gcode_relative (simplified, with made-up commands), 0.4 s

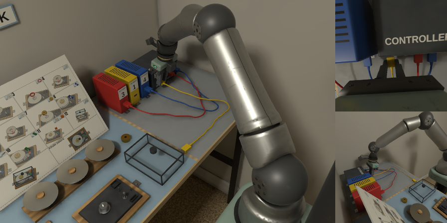R 638 -295 52, 23 0 -97, 1 -100 0, 20. Base. Camera -43 452 725, 51 -58 -64, -78 -63 -5

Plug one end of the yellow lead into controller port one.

G91 G1 X12.8 Y0.0 Z0.0 A0.0 B0.0 C0.0 S0.0
